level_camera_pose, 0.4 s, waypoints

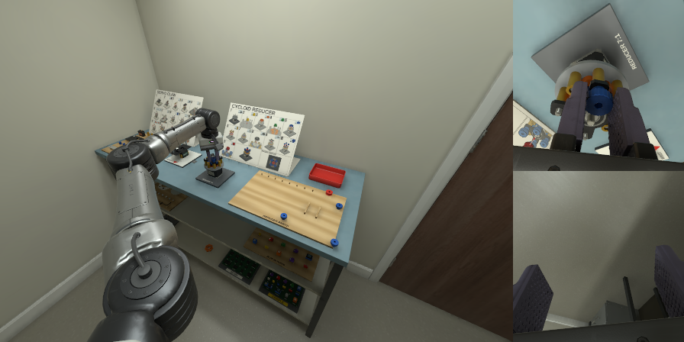R 261 288 -490, 0 100 0, 10 0 -99, 94. L -191 446 747, 0 100 0, -95 0 -32, 23. Base. Head 84 35. Camera 579, 0 57 82, 100 0 0
R565572128500600500510500401094 L452612437500600500405500468023 B500500500 E500500

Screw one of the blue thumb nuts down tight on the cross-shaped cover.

L452612437500600500400500499038
